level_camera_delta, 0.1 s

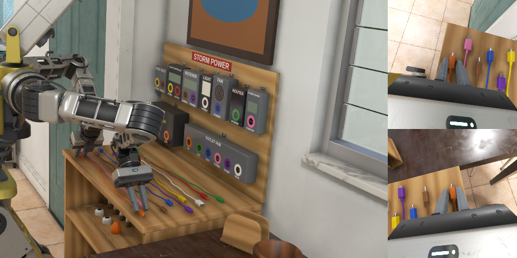R -109 641 1412, 33 77 -55, -86 0 -51, 20. L -380 646 1870, -34 76 55, 86 1 52, 20. Base. Camera 665, 2 27 96, 100 -7 0

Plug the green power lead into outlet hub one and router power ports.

R501486508500500500505 L506486496500501500503
